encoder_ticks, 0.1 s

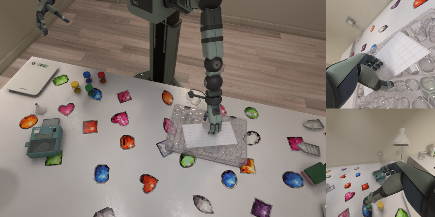R joints 142 45 36 109 3 -5 5, 558 -91 331, 4 82 -57, 100 -3 3, 81, tips 13 -10 103, 18 89 104, 3 90 105, -11 90 102. L joints 134 37 -32 92 -1 2 3, 434 599 70, -4 -5 -100, -64 -77 6, 52, tips 13 -7 104, 18 -72 105, 4 -72 105, -10 -73 102. Torso joints 667. Camera 948 672 827, -50 -30 -81, -57 82 5
3665,2555,2458,3292,2083,1989,2101,81,13,-10,103,18,89,104,3,90,105,-11,90,102,3568,2470,1680,3091,2042,2069,2087,52,13,-7,104,18,-72,105,4,-72,105,-10,-73,102,667

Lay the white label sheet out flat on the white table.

3665,2555,2458,3291,2083,1989,2101,81,13,-10,103,18,89,104,3,90,105,-11,90,102,3577,2470,1673,3108,2040,2079,2083,53,13,-6,104,18,-72,105,4,-72,105,-10,-73,102,667
